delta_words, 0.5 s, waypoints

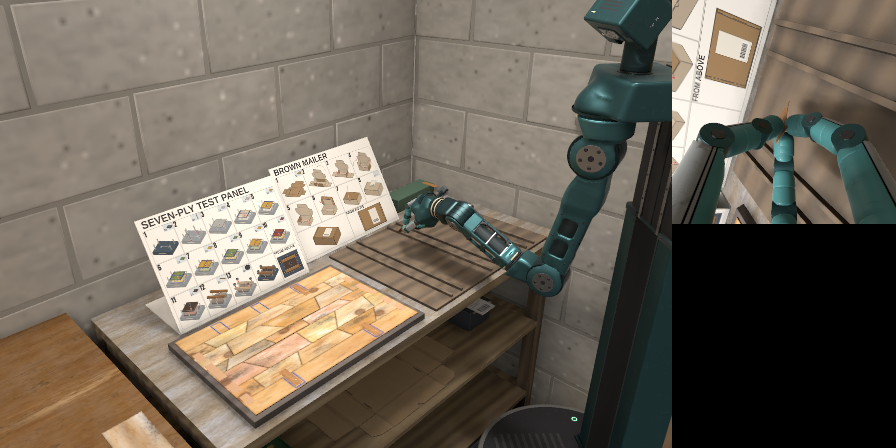R 195 781 1582, -41 69 60, 33 72 -61, 4, tips 0 -10 152, 9 5 152, -9 5 152. Base. Camera 867, -1 44 90, 100 3 0

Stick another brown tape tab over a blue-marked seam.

R right 0 close 2t500501500i500499500m500499500 B500500681
